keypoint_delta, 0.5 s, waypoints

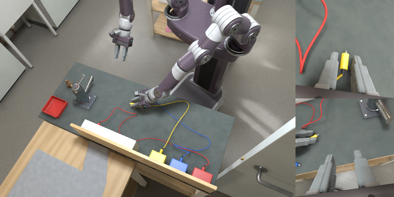R -243 977 741, -29 76 -58, -89 1 45, 34. L -186 1145 543, -73 68 8, 11 0 99, 26. Base. Camera 1163, -8 89 44, 100 9 0

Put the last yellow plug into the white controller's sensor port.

R500500500500501500500500500 L500499500497502475503502525 B500500500
